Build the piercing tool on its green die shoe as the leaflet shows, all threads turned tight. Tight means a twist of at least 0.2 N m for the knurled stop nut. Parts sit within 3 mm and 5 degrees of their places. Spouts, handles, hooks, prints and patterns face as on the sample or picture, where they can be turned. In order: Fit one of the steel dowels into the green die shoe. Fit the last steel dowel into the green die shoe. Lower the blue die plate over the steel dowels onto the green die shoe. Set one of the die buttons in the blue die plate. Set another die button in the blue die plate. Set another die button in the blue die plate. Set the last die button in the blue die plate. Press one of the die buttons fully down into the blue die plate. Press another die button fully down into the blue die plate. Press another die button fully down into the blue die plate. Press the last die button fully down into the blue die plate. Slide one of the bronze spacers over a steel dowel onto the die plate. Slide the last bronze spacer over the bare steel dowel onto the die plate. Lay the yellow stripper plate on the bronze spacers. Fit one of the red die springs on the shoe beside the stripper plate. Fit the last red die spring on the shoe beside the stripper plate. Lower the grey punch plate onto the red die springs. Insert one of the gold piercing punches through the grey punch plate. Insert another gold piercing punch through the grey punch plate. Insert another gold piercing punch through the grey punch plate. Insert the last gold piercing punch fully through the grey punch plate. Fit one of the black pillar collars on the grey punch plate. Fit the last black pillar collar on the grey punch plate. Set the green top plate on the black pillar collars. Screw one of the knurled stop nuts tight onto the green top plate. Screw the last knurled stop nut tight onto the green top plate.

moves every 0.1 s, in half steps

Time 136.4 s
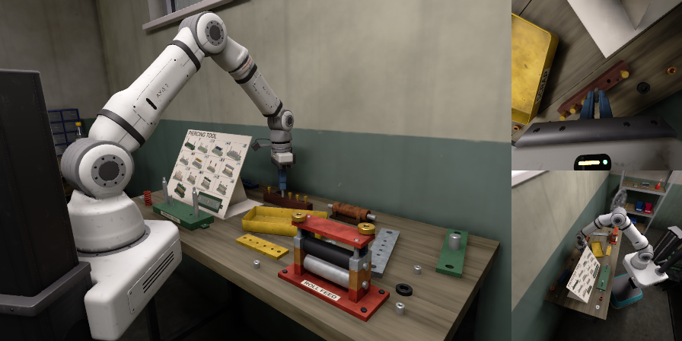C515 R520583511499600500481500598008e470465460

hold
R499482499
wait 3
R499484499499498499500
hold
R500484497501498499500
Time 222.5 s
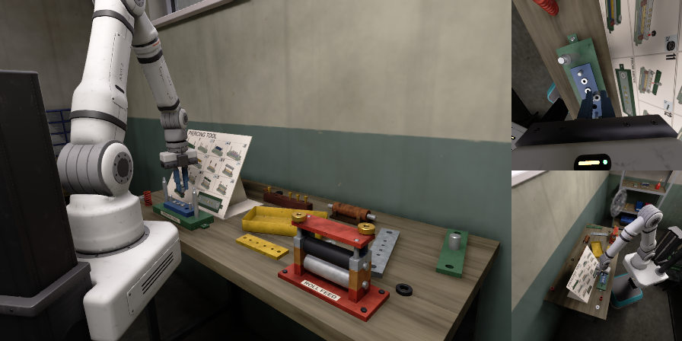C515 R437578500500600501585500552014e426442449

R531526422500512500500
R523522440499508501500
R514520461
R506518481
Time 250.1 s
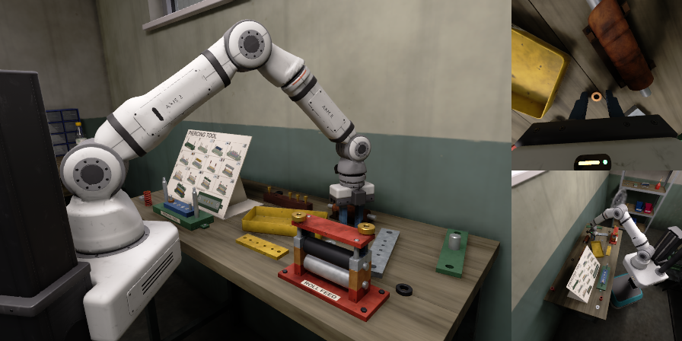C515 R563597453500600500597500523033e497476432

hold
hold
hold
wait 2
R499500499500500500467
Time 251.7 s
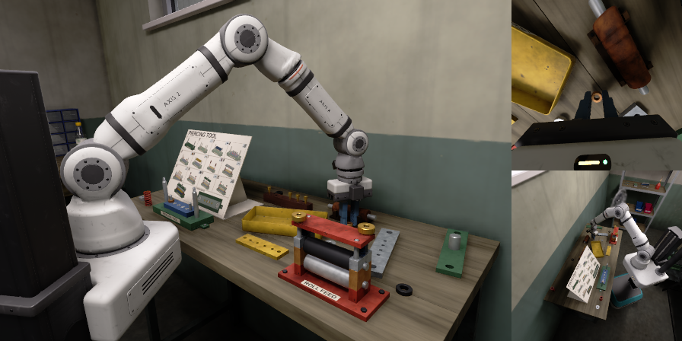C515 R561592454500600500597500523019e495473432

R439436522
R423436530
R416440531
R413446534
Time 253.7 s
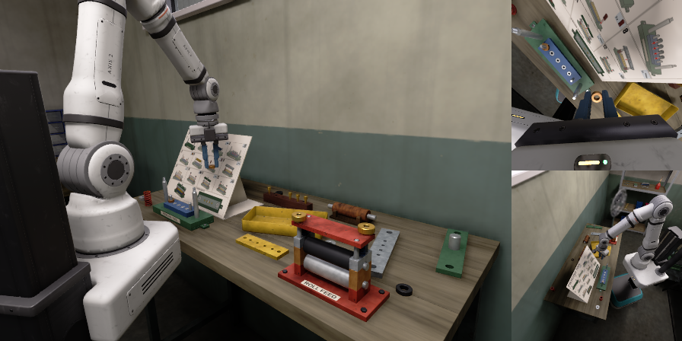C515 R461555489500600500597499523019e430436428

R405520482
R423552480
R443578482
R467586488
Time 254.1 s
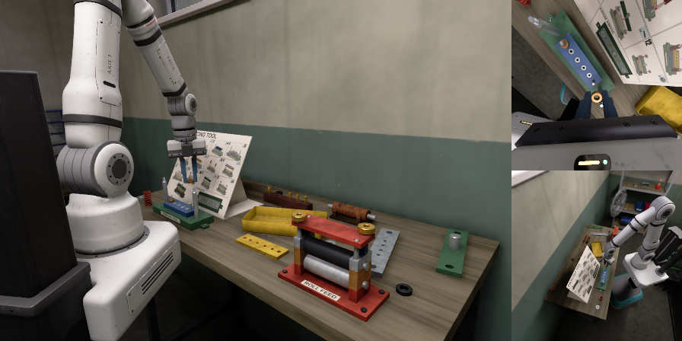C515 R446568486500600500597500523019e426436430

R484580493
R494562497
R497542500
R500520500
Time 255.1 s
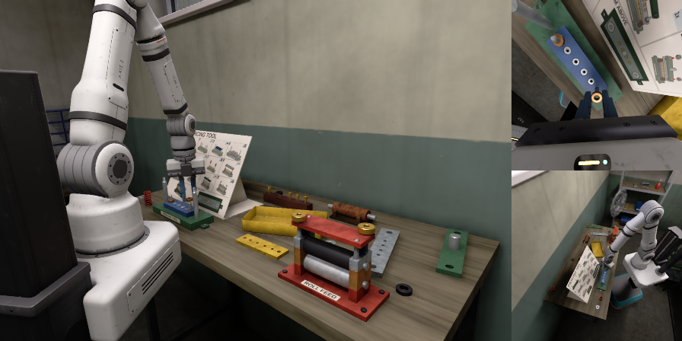C515 R445580485500600500597500523019e430440443

R500506500
R500508500
R500510500
R500510500
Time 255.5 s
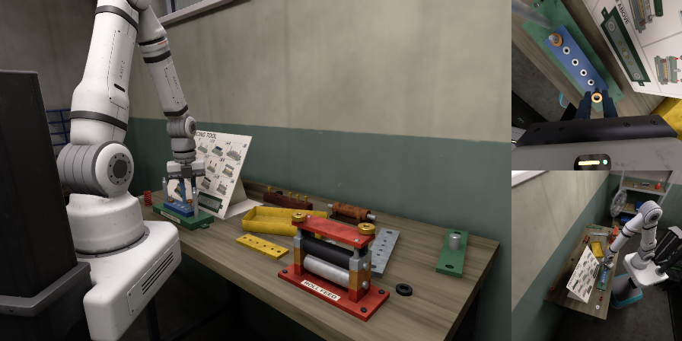C515 R445582485500600500597500523019e431441444

R500510500
R500510500
R500510500
R500510500
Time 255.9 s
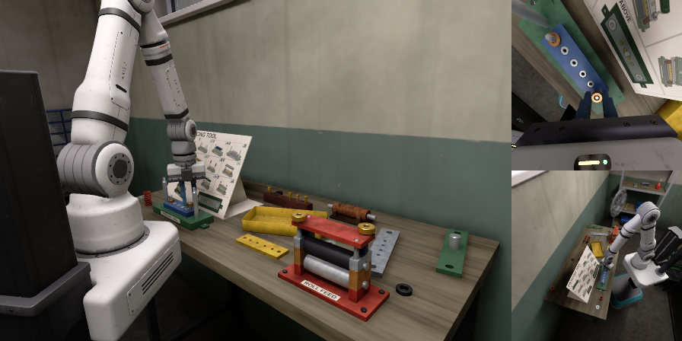C515 R445584485500600500597500523019e432442447

R500510500
R500510500
R500510500
R500510500
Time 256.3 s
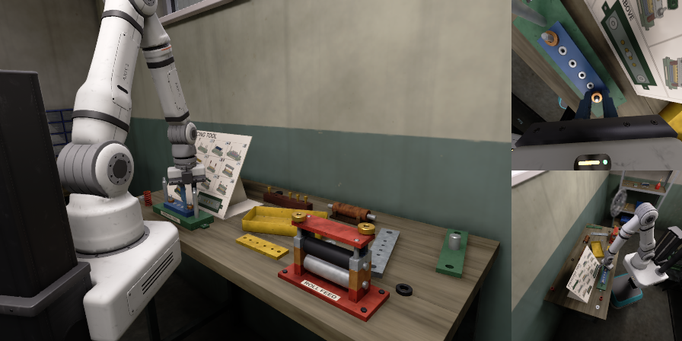C515 R445587485500600500597500523019e433443449

R500510500
R501508499
R501504499
R500502500
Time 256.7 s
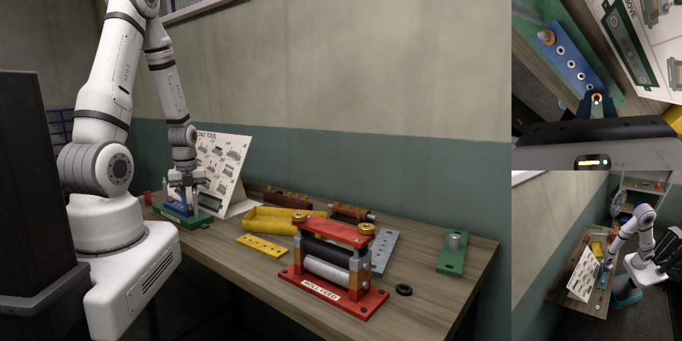C515 R445588485500600500597500523019e433444451

hold
hold
R500500500
hold
hold
hold
R500500500500500500540
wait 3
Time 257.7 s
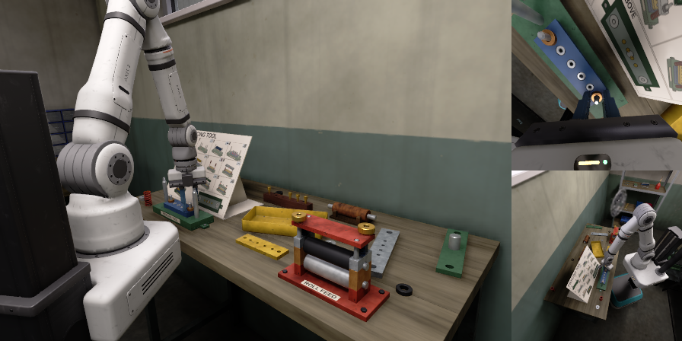C515 R445588485500600500597500523029e433444451

hold
hold
hold
hold
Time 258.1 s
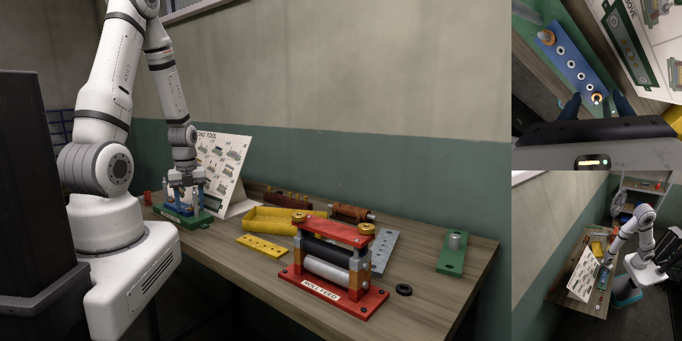C515 R445588485500600500597500523059e433444451

hold
hold
R500494500
R500478500
R500466500
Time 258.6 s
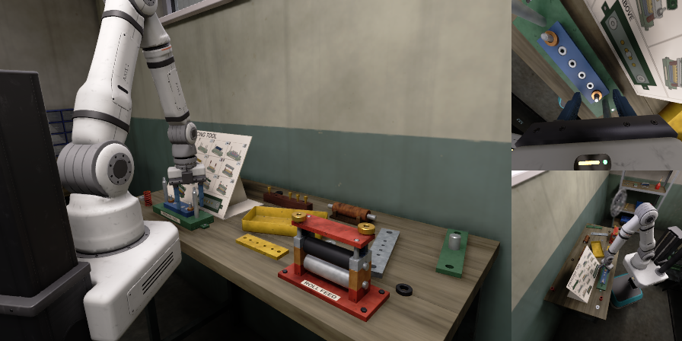C515 R445585485500600500597500523059e432443449

R503464500
R509464505500498500500
R522458515500494500500
R538446524500490500500
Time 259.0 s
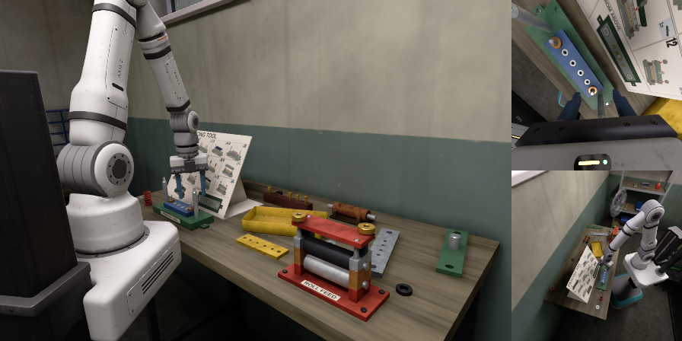C515 R448576487500600500597500526059e431440441

R555434526500486500500
R570434519500484500500
R581446501499482499500
R586466479499480499500
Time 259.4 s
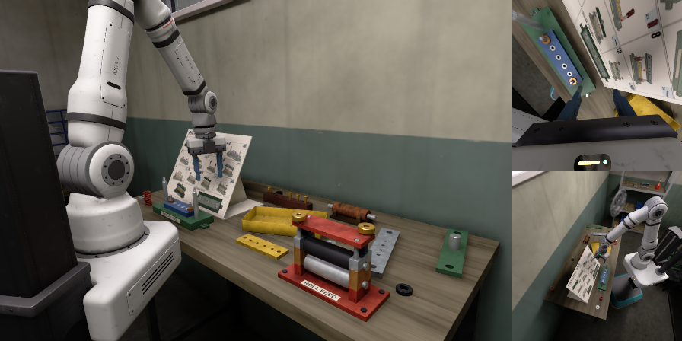C515 R464564490500600500592500538059e432438434

R583490455500480500500
R577510435500480500500
R571526424500480500500
R562536419499480499500
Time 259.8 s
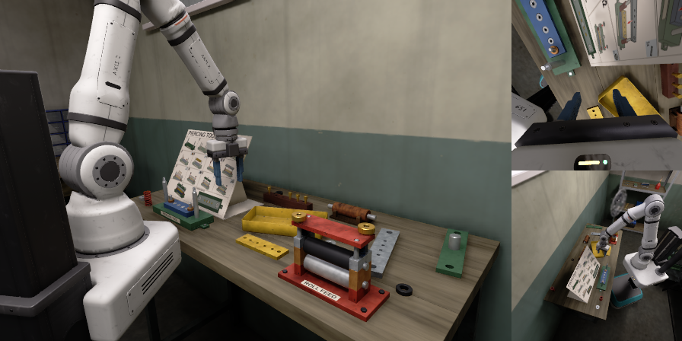C515 R480566476499600500586501551059e438438431

R554542416500480497500
R549544415501480499500
R545546413500482500500
R541548412499482499500
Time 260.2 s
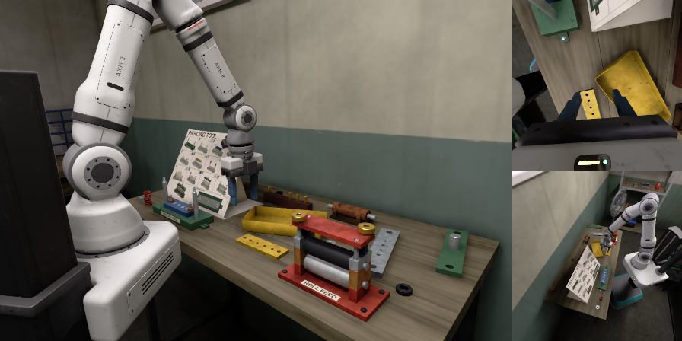C515 R491576457499600501578500563059e447439428

R538550412499482499500
R534548417499484499500
R530542427499488499500
R522534441499492499500
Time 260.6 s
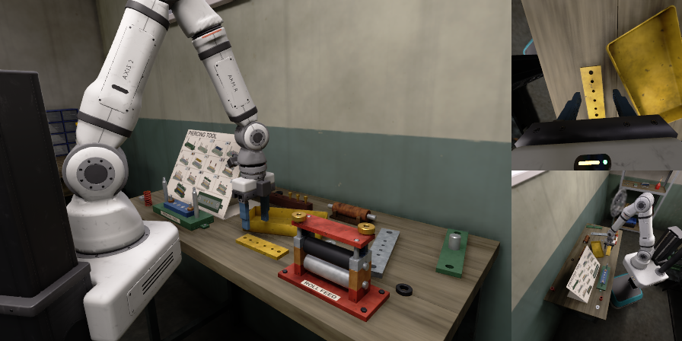C515 R498585441500600500570500571059e458443425

R514524461
R508514477
R504506490500500500500
hold
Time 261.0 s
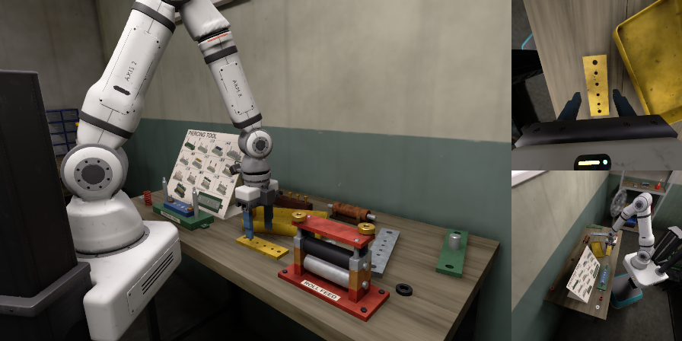C515 R500588436500600500570500572059e463445423

hold
hold
R503514500
R503528500
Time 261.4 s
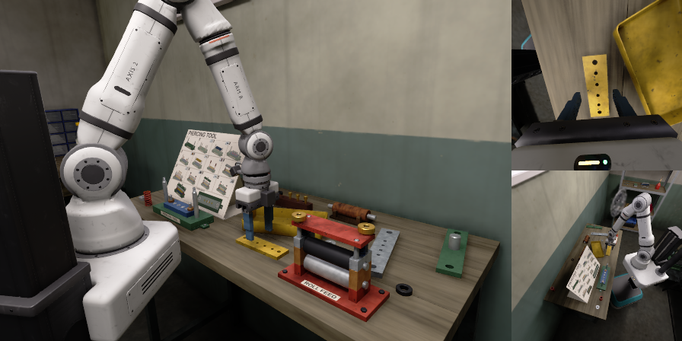C515 R500590436500600500570500572059e464446423

R504536501
R503536500
R500528500
R500520500
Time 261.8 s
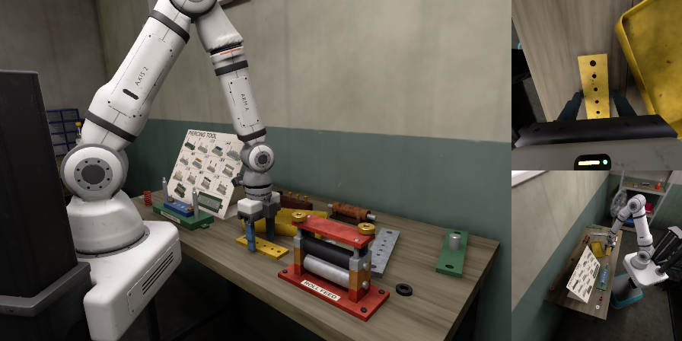C515 R500597436500600500570500572059e471450426

R499510499500498500500
hold
R500500500
hold
R500500500500500500460
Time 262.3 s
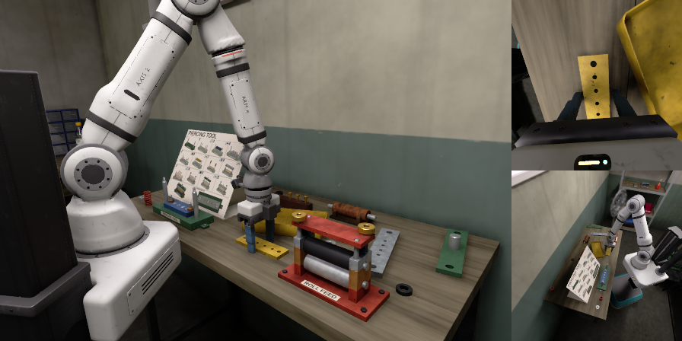C515 R500598436500600500569500572059e472451426

R500498500500500500460
R500498500500500500460
R500500500500500500460
R500500500500500500460
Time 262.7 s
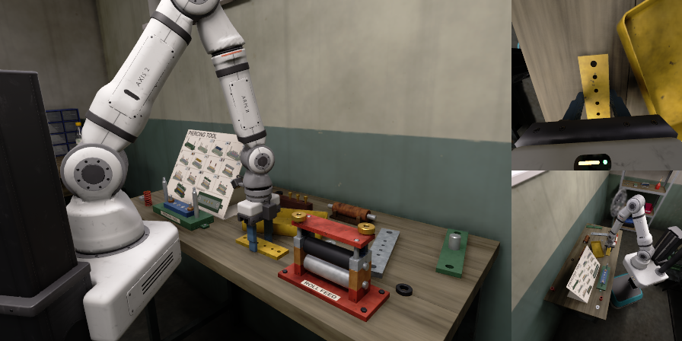C515 R500597436500600500569500572047e472451426

R500500500500500500490
R500500500500500500490
R500500500500500500490
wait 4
R493486504
R483470512
R468446522
R454428531500502500500
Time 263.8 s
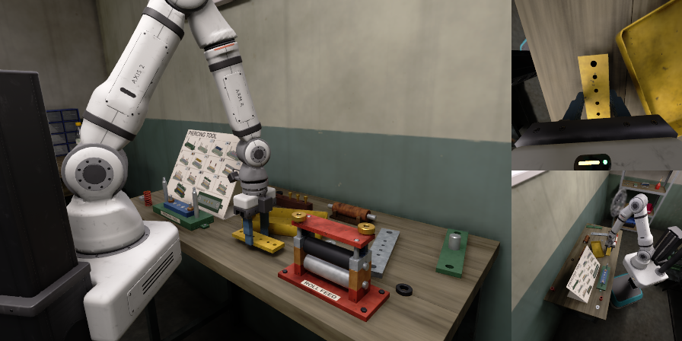C515 R497592439500600500569500572047e465447426

R445418536
R442414539
R441414540
R439416542500500500500
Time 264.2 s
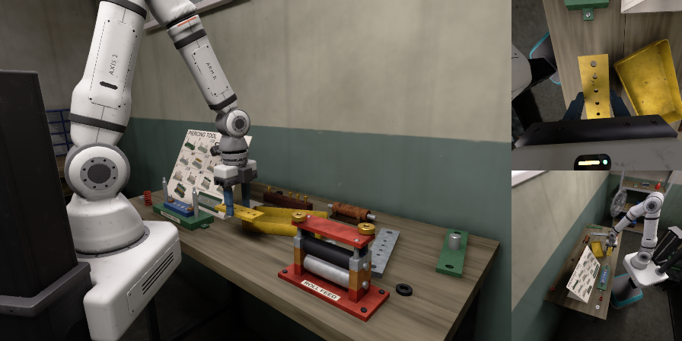C515 R485574447500600500570500572047e442437422

R436420545500502500500
R435424549
R437430556
R439432563
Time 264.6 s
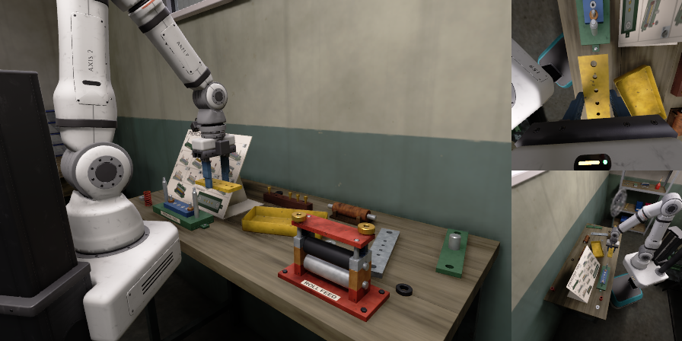C515 R471558457500600500570500571047e424433413

R440430564500502500500
R440430564
R439432566
R439438569
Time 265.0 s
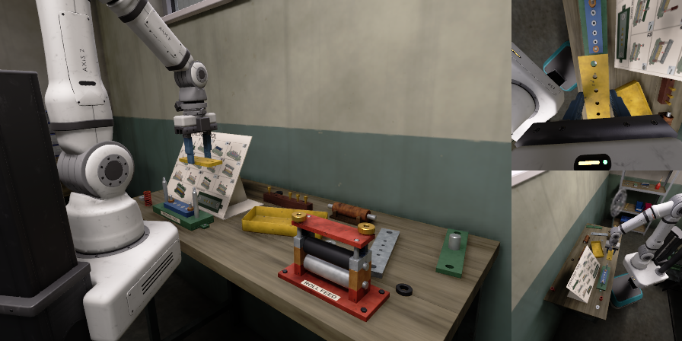C515 R457544471501600500571500570047e417433406

R435452573
R432470576501502501500
R435504573
R440540564
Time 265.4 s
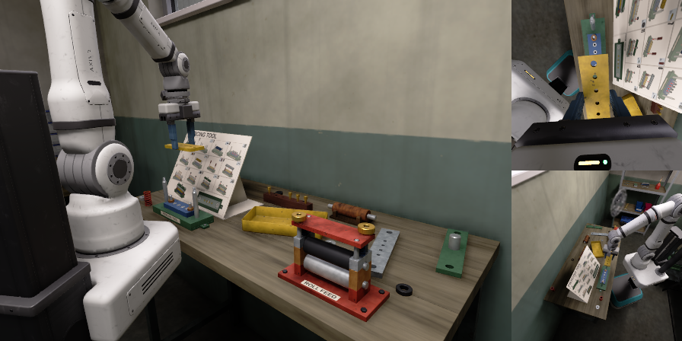C515 R443539486500600500572500570047e419433410

R454572550
R467592535
R480602522
R486604515
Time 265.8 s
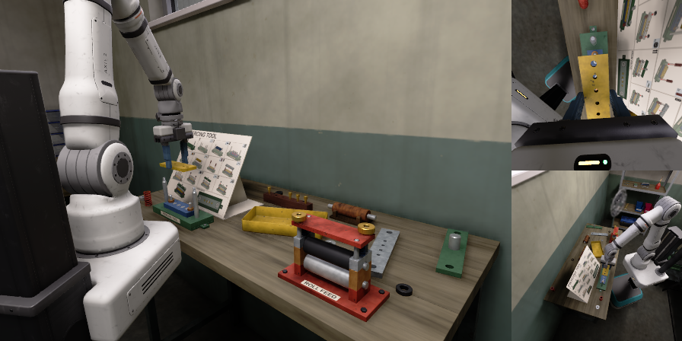C515 R436557494500600500572500570047e422435428

R492600509
R496590504
R499568501
R500544500
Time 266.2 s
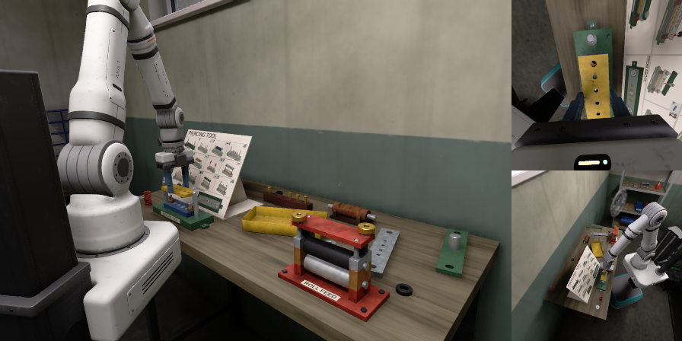C515 R434577496500600500572500570047e425441445

R500520497
hold
hold
hold
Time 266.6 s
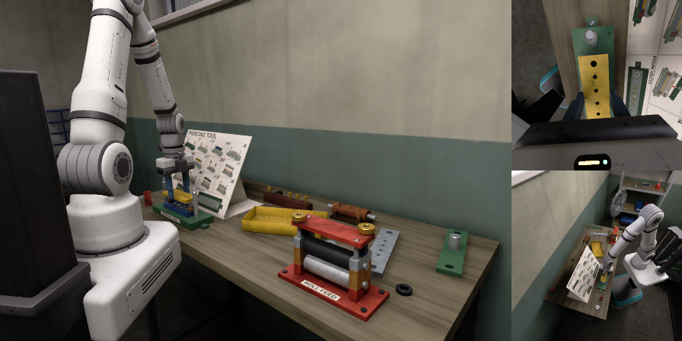C515 R434580496500600500572500570047e425442448

R501498501500502500500
R501500501
R501502501
R500504500
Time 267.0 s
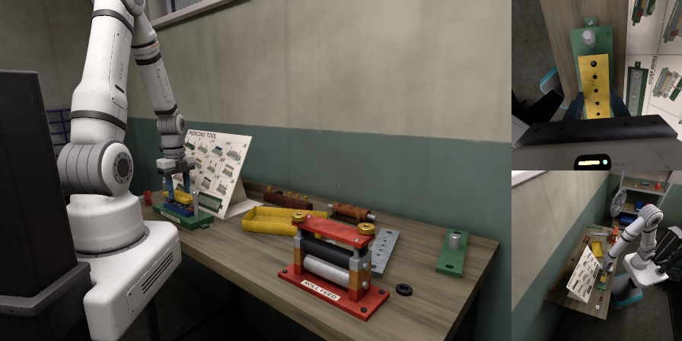C515 R435581496500600500572500569047e426442449

R500506500
R500508497
R500508497
R500508500
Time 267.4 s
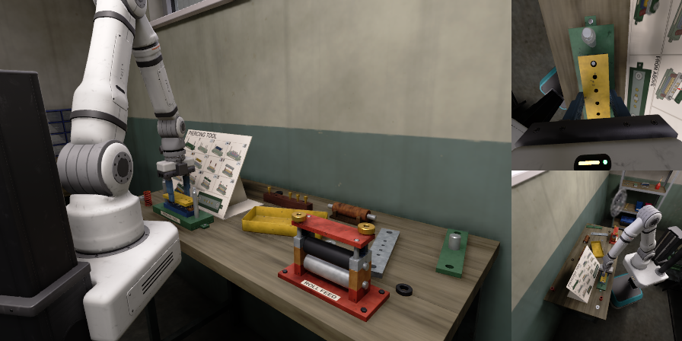C515 R435583496500600501572500569047e426443450

R500508500
R500510500
R501510499
R500510500
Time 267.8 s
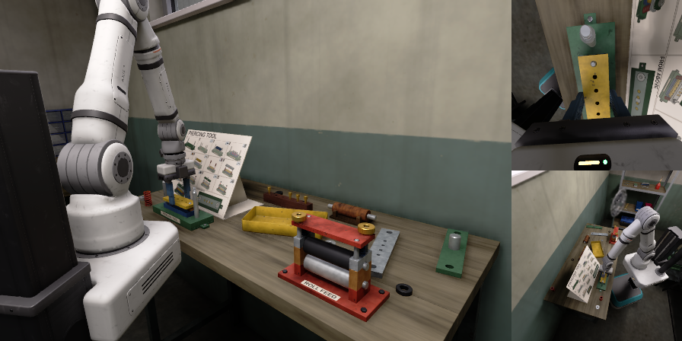C515 R435585496500600500572500569047e426444453

R500506500
hold
hold
R500502500500500500510
R500500500500500500509
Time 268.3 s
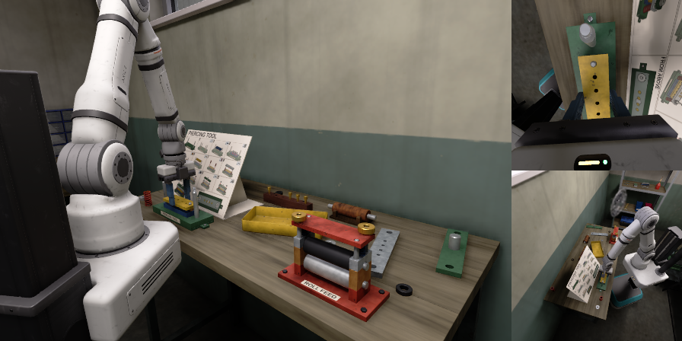C515 R435586496500600500572500569047e427445453

hold
R501498501
R501488501
R500474506
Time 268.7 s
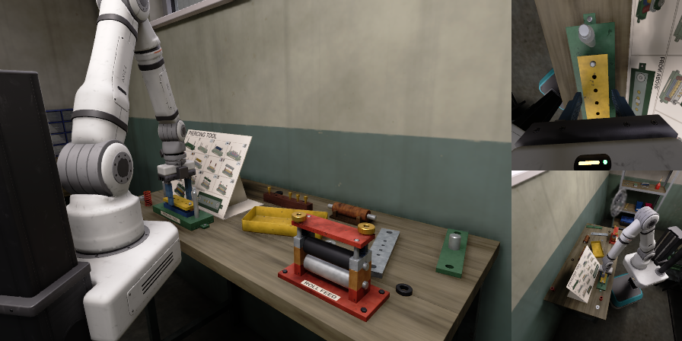C515 R435585496500600500572500569056e427444453

R502458521
R503444538501502501500
R505430556503502503500
R505420568504504504500
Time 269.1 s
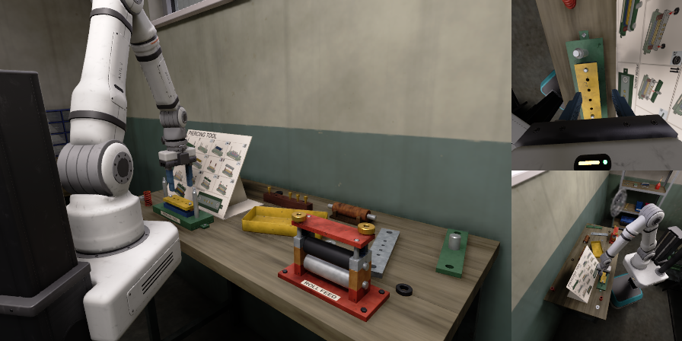C515 R435573504499600501573500568056e425441447

R507416572506504505500
R507416572506504505500
R508418573506506505500
R508420576506508505500
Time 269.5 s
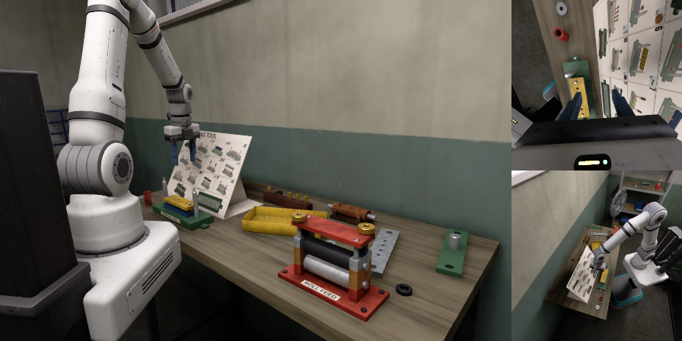C515 R437555519495600506575500566056e425440444

R511422579506508505500
R514424582509510505500
R517428584509510505500
R519432586509512505500
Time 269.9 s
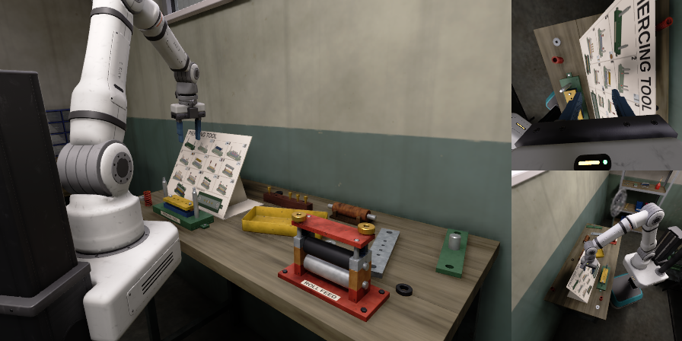C515 R440538536492599511580500560056e427442447

R524440591509512505500
R530450597509514505500
R536468599507514504500
R539486602507516504500
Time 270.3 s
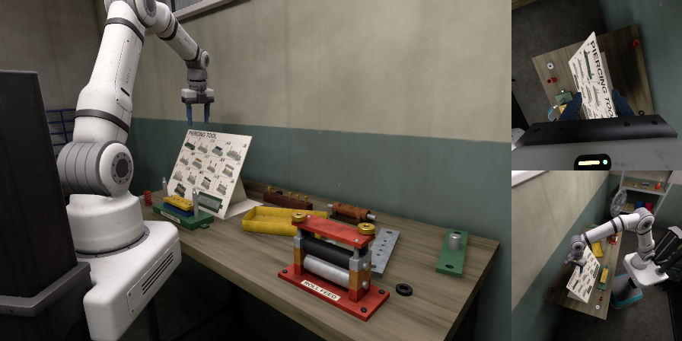C515 R446528557489598517585500552056e431448459

R540508600509518505500
R540528598510518504500
R537550592510518504500
R531566584510518504500
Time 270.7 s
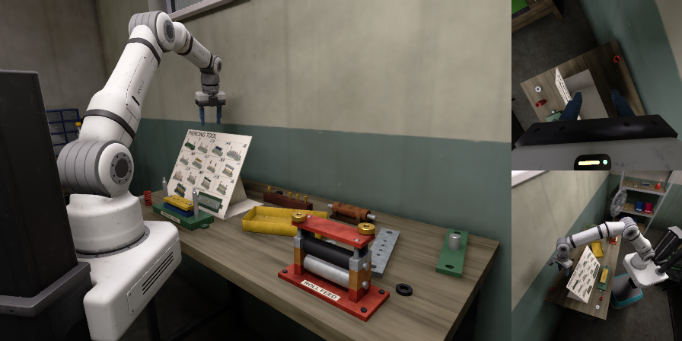C515 R454533578489596524591501541056e436461475

R527580574511520502500
R522586567510520501500
R518590563510520501500
R518594560509520503500
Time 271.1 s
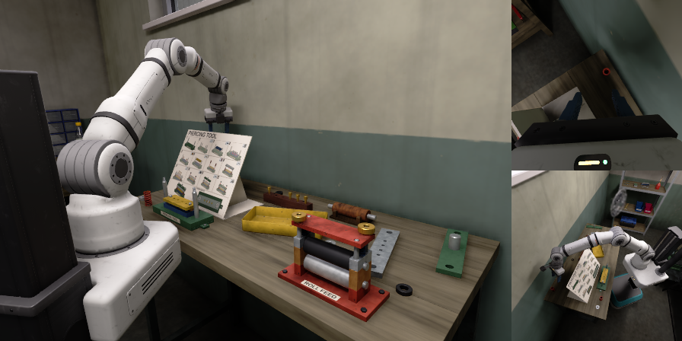C515 R459550593491594532596500527056e440476486

R516596556509520503500
R515594552508520500500
R510582545507516498500
R507568537506512500500
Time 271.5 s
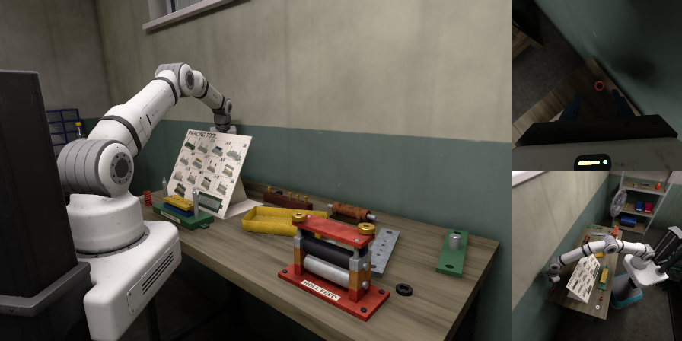C515 R462570604495593537599500514056e442491495

R507546525
R503528514
R500512506
hold
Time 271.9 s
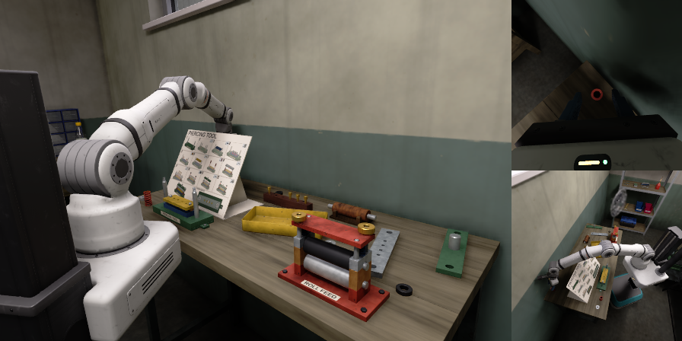C515 R463577608496592539599500511056e442499498

hold
hold
hold
R500518500500500500484
R500536500
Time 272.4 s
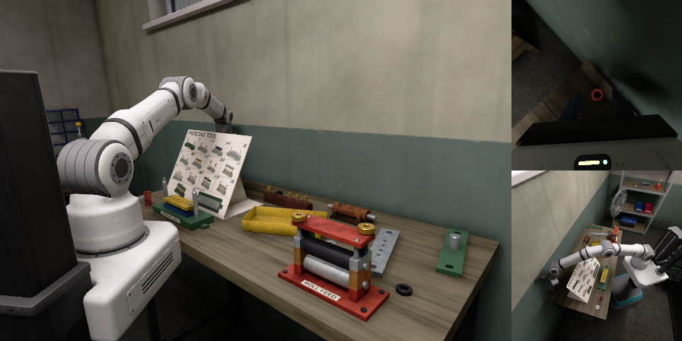C515 R463578608496592539599500511056e442499498

R499546501
R500544500
R500536500
R500526500
